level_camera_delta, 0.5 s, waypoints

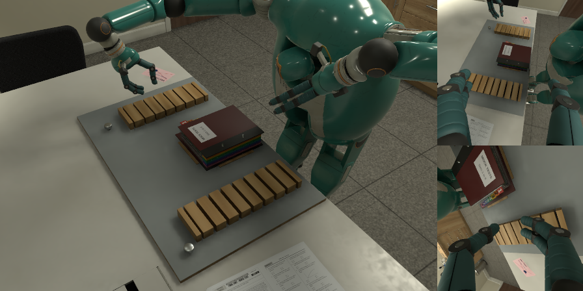R -241 751 1131, 48 87 8, -86 49 -15, 35, tips 0 -27 145, 12 26 147, -12 26 147. L 186 560 805, -49 70 52, 73 1 68, 126, tips 0 75 145, 12 -74 147, -12 -74 147. Base. Camera 947, 0 67 74, 100 0 0

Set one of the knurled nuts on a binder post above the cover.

R381502491475419540499t500500500i500500500m500500500 L500500499500500500500 B500500500
